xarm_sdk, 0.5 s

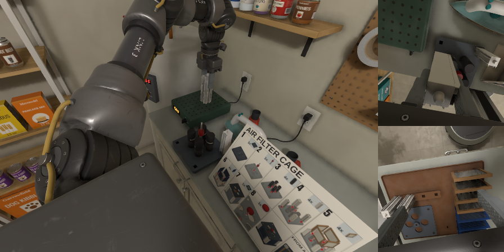R 342 -390 1238, 0 0 -100, 0 100 0, 110. L 564 575 1198, 0 0 -100, -8 -100 0, 36. Base. Head 54 43. Camera 98 67 1585, 43 59 -68, 81 -59 0
right.set_servo_cartesian([341.6, -389.7, 1237.9, -180.0, 0.0, 180.0])
right.set_gripper_position(850)
left.set_servo_cartesian([563.7, 574.5, 1198.2, -179.7, 0.0, -4.5])
left.set_gripper_position(275)
base.move(0.0, 0.0, 0.0)
head.move(54.1, 43.2)

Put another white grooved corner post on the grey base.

right.set_servo_cartesian([341.7, -389.8, 1237.7, -180.0, 0.0, 180.0])
left.set_servo_cartesian([566.4, 574.4, 1150.4, -180.1, 0.2, -4.5])
left.set_gripper_position(182)
head.move(54.0, 43.2)
